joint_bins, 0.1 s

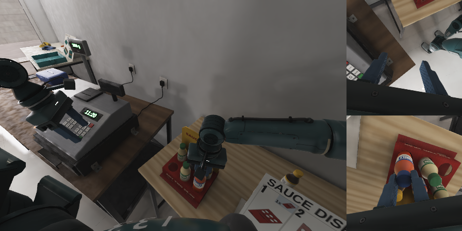R joints 90 8 -106 99 87 -74 -100, 375 35 164, 0 0 -100, -20 98 0, 25. L joints 96 114 -86 124 107 -85 -47, 276 429 306, 20 -28 -94, -84 -54 -2, 61. Torso joints 486. Base. Camera 108 33 625, 71 30 -64, 39 -92 0

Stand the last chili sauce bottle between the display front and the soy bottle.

125 127 126 126 125 130 128 43 128 128 128 128 128 128 128 142 128 128 128 128
